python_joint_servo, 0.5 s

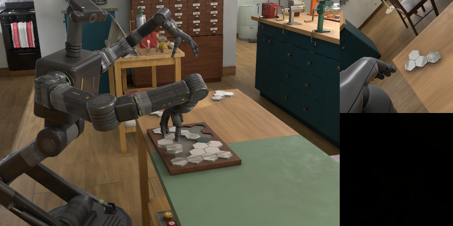R joints 99 34 -75 64 117 -113 -97, 528 -215 71, -4 -7 -100, -75 66 -2, 46, tips 15 17 125, 24 78 125, 6 78 125, -10 42 56, -22 42 51. L joints 128 88 -81 107 81 -92 31, 440 484 212, 0 -1 -100, -96 -26 0, 96, tips 15 12 123, 21 -106 124, 4 -106 125, -13 -107 122, -28 -104 102. Torso joints 155. Base. Camera 835 -1503 640, -22 91 -34, 97 22 -3
right.servo_j([1.725, 0.589, -1.307, 1.120, 2.050, -1.978, -1.692])
right.gripper.move(0.046)
right.move_thumb(0.015, 0.017, 0.125)
right.move_index(0.024, 0.078, 0.125)
right.move_middle(0.006, 0.078, 0.125)
right.move_ring(-0.010, 0.042, 0.056)
right.move_little(-0.022, 0.042, 0.051)
left.servo_j([2.238, 1.539, -1.411, 1.869, 1.416, -1.612, 0.546])
left.gripper.move(0.096)
left.move_thumb(0.015, 0.012, 0.123)
left.move_index(0.021, -0.106, 0.124)
left.move_middle(0.004, -0.106, 0.125)
left.move_ring(-0.013, -0.107, 0.122)
left.move_little(-0.028, -0.104, 0.102)
torso.move(0.155)
base.move(0.000, 0.000, 0.000)

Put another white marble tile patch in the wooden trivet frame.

right.servo_j([1.787, 0.472, -1.511, 1.023, 2.116, -1.940, -1.869])
right.gripper.move(0.031)
right.move_thumb(0.017, 0.050, 0.115)
right.move_index(0.023, 0.062, 0.122)
right.move_middle(0.006, 0.061, 0.120)
right.move_ring(-0.011, 0.042, 0.057)
left.servo_j([2.239, 1.540, -1.411, 1.871, 1.417, -1.612, 0.547])
